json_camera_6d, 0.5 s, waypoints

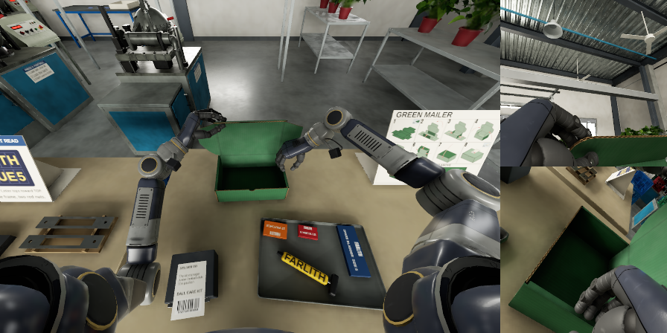R 147 5 646, -2 64 77, -100 -1 -2, 21, tips 15 29 125, 21 65 125, 4 65 125, -13 65 122, -27 67 109. L -93 -138 537, 85 -18 50, 2 95 31, 3, tips 20 -42 122, 24 -59 127, 4 -61 128, -14 -61 124, -27 -53 109. Base. Head 0 50. Camera 1377, 0 -64 -77
{"right": {"position": [0.147, 0.005, 0.646], "rotation": [0.007, 0.769, -0.640, -1.000, -0.005, -0.017], "gripper": 0.021, "thumb": [0.015, 0.029, 0.125], "index": [0.021, 0.065, 0.125], "middle": [0.004, 0.065, 0.125], "ring": [-0.013, 0.065, 0.122], "little": [-0.027, 0.067, 0.109]}, "left": {"position": [-0.093, -0.138, 0.537], "rotation": [0.529, 0.252, -0.810, 0.023, 0.950, 0.311], "gripper": 0.003, "thumb": [0.020, -0.042, 0.122], "index": [0.024, -0.059, 0.127], "middle": [0.004, -0.061, 0.128], "ring": [-0.014, -0.061, 0.124], "little": [-0.027, -0.053, 0.109]}, "base": [0.000, 0.000, 0.000], "head": [0.001, 0.872]}

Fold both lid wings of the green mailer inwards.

{"right": {"position": [0.156, 0.005, 0.638], "rotation": [0.043, 0.783, -0.620, -0.999, 0.022, -0.040], "gripper": 0.044, "thumb": [0.015, 0.019, 0.125], "index": [0.021, 0.074, 0.125], "middle": [0.002, 0.092, 0.128], "ring": [-0.013, 0.074, 0.122], "little": [-0.027, 0.076, 0.109]}, "left": {"position": [-0.138, -0.135, 0.515], "rotation": [0.532, 0.259, -0.806, -0.035, 0.958, 0.285], "gripper": 0.030, "thumb": [0.015, -0.022, 0.124], "index": [0.021, -0.072, 0.126], "middle": [0.004, -0.073, 0.126], "ring": [-0.012, -0.074, 0.122], "little": [-0.028, -0.074, 0.109]}, "base": [0.000, 0.000, 0.001], "head": [0.002, 0.871]}
